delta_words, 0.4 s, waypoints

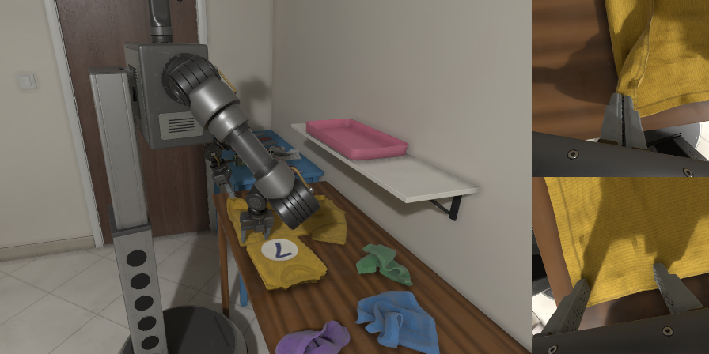R -35 682 1079, -8 95 30, 97 0 26, 75. L -138 623 1321, 35 94 4, -7 6 -100, 1. Base. Camera 699, 0 38 93, 100 -1 0

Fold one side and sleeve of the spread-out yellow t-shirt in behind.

R down 2 tipaway 0 L left 9 down 5 away 29 tipnear 7 ccw 1 tipleft 1 close 1 B500500500
